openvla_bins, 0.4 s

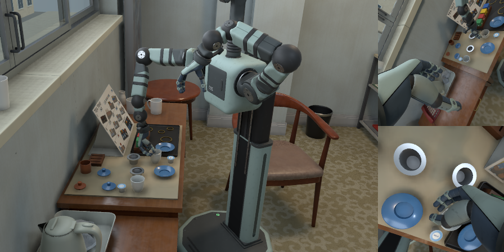R -189 135 1972, 68 73 4, -64 56 52, 14, tips 12 26 105, 20 52 105, 5 53 105, -8 34 55. L 16 -136 1428, 12 92 36, 93 3 -38, 70, tips 13 2 105, 17 -81 105, 3 -81 105, -11 -81 102. Base. Camera 1678, 4 -91 -42

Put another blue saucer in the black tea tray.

127 167 116 130 112 125 43 128 128 128 128 128 128 128 128 128 128 128 128 128 128 127 128 128 128 223 128 128 128 128 128 128 128 128 128 128 128 128 128 128 128
